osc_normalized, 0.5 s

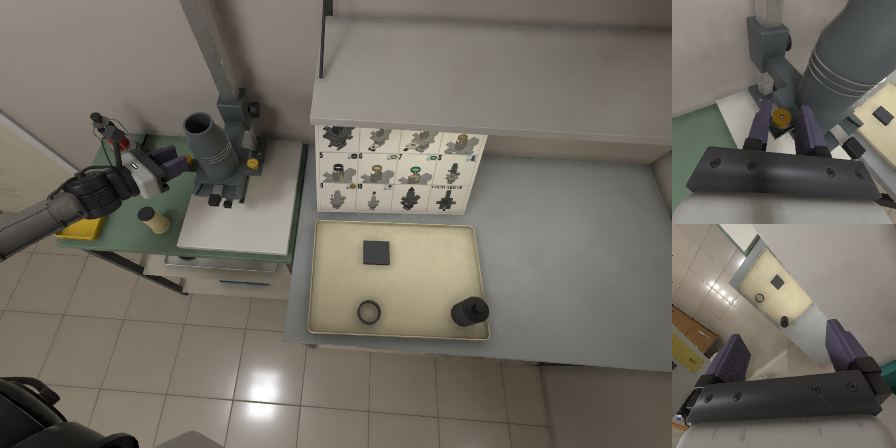R 553 18 711, 6 15 -99, 97 -23 2, 94. L 452 524 230, 90 -29 -31, -30 -95 0, 31. Base. Head 24 66. Camera 214 24 816, 37 17 -91, 41 -91 0

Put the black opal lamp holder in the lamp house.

[0.000, 0.000, 0.000, 0.000, 0.000, 0.000, -1.00, -0.290, -0.298, 0.286, 0.012, 0.024, -0.061, -0.14, 0.000, 0.000, 0.000, 0.000, 0.000]
